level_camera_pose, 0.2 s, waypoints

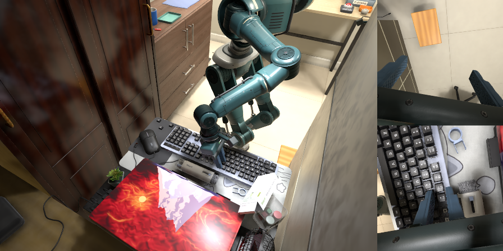R 114 698 485, 31 94 -15, -47 1 -88, 21. L 818 564 992, 0 100 0, 74 0 67, 110. Base. Camera 753, 0 72 69, 100 0 0
R528675371531594485453501412021 L705641498500600500574500567110 B500500500

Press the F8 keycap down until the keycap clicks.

R528675371531594485453501412002
